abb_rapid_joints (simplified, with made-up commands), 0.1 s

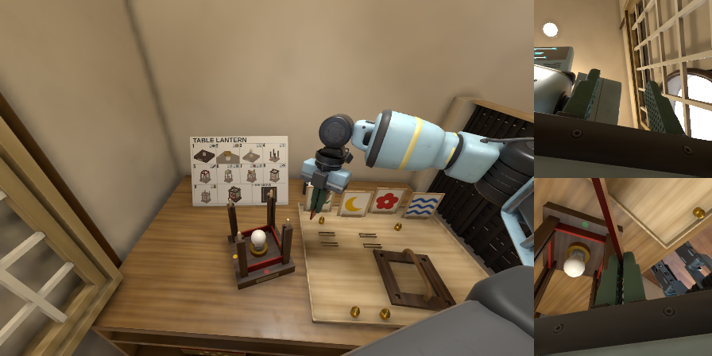R joints 105 54 -93 99 105 -89 100, 443 -274 1083, -11 16 -98, -82 -57 0, 4. L joints -45 -2 2 117 2 88 6, 118 266 1051, 48 5 88, 4 100 -7, 52. Torso joints 512. Base. Camera 104 -27 1455, 78 -25 -57, -30 -95 0
T_ROB_R: MoveAbsJ [105.3,53.8,-93.2,99.0,105.0,-89.5,100.4], v10, fine, tool0;
T_ROB_R: g_MoveTo 3.9;
T_ROB_L: MoveAbsJ [-45.1,-1.8,2.0,117.1,1.9,88.0,6.4], v10, fine, tool0;
T_ROB_L: g_MoveTo 51.6;
Set_torso [512.1];
Set_base [0.0,0.0,0.0];

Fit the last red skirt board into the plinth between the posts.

T_ROB_R: MoveAbsJ [107.5,46.7,-91.5,96.3,107.6,-93.5,94.7], v300, fine, tool0;
T_ROB_R: g_MoveTo 0.0;
Set_base [-0.2,0.2,0.0];
